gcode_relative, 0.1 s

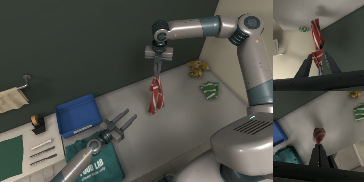R 598 -90 463, 0 -1 -100, -58 -82 0, 3. L 509 114 321, 41 -90 -13, 91 42 -6, 49. Base. Camera 73 249 1119, 56 -23 -79, -42 -91 -4

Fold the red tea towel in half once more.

T1 G91 G1 X0.3 Y-0.1 Z-0.1 A0.0 B0.0 C0.0 S6.0
T2 G91 G1 X4.8 Y-9.9 Z8.8 A-0.5 B1.8 C-1.6 S44.6
